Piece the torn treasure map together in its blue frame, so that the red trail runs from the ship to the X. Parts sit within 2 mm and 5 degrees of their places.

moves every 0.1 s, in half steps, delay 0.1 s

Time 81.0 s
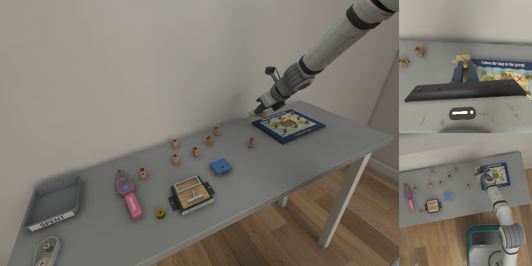C532 R551590438462575554581499559011e600482344

R571502497495436497500
R575502497495436497500
R580506496497438495500
R583514497497440495500
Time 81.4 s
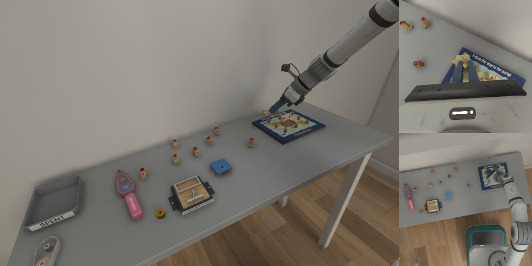C532 R566591437445578530547499588011e612485350

R571526497497456497500
R552536497498472500500
R526536496
R510528501500496498500
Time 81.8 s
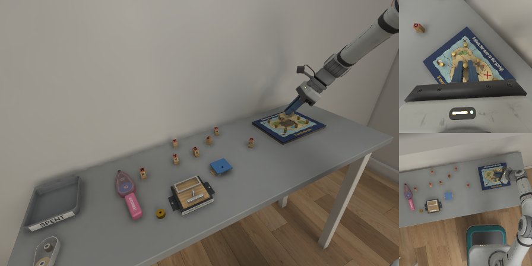C532 R580596437440579510516500599011e621491358

R500514500
R498504500
hold
hold
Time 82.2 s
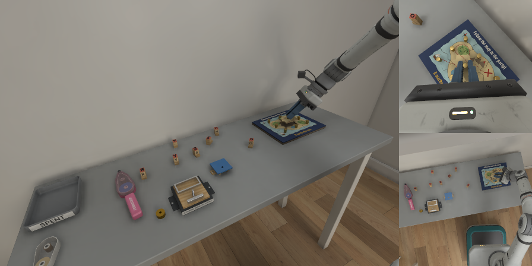C532 R582600437440580509514500599011e621494360

R500508500
R500518500
R500520500
R500516500
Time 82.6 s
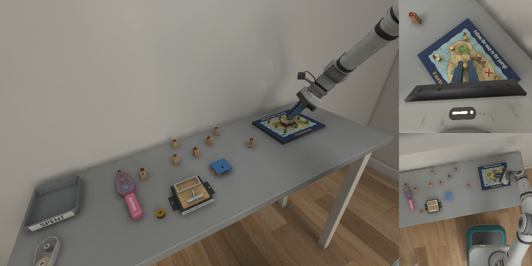C532 R582601437440580509514500599011e621494361

R500512498
R500510498
R500506500
R500504500
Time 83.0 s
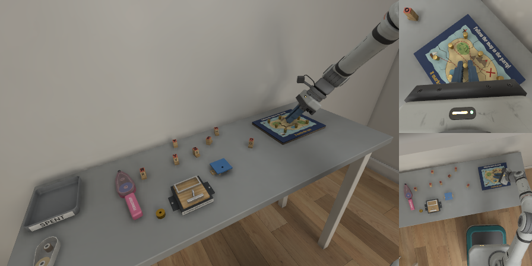C532 R582604436440580509514500599011e621496362

hold
R500502500
R500502500
hold
hold
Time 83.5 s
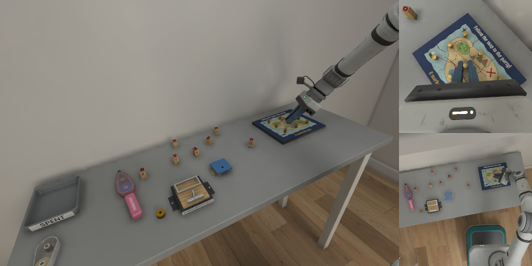C532 R582605437440580509514500599011e621496362

R500500500500500500513
hold
hold
hold
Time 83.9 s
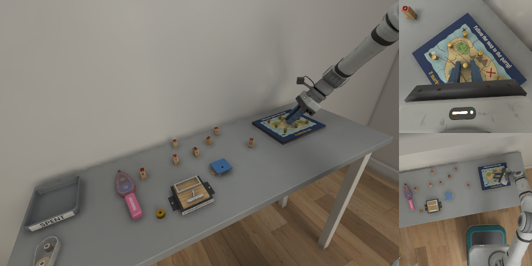C532 R582605437440580509514500599024e621496362

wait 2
R500486498500500500520
R501472496
R511458482500504500500
R521450468500510500500
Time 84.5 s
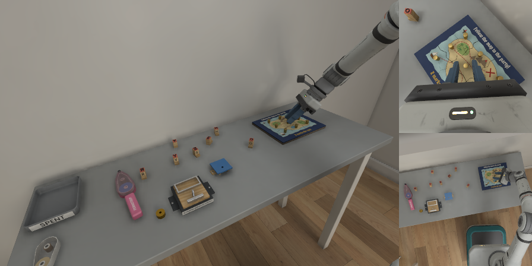C532 R582603436440580509514500599034e621495361

R528446456500520500500
R531446452500530500500
R531446450500536500500
R533448451500536500500
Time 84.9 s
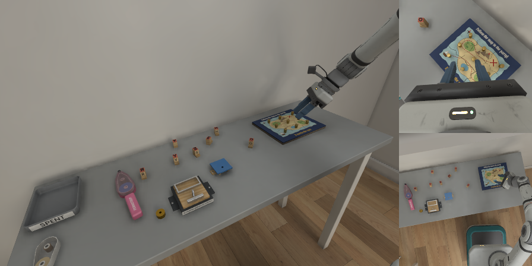C532 R587592428442580517527499596044e624483350

R530454456498534500500
R524462463498528500500
R517470473500522500500
R511480480500514500500
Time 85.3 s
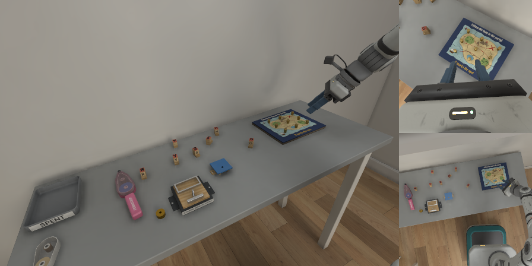C532 R593582419448580530550500587044e625471335

R506490491500508500500
hold
hold
hold
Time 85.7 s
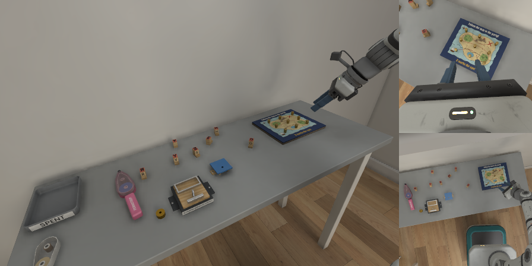C532 R595580417450579534556500583044e625468330

hold
hold
hold
hold
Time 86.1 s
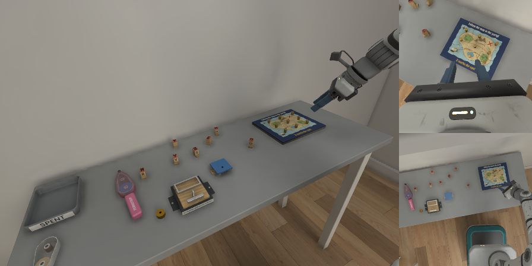C532 R594580417450580534556500583044e625468330

hold
hold
hold
hold
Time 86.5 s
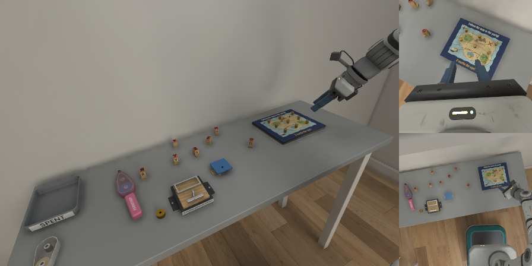C532 R594580417450580534556500583044e625468330

done
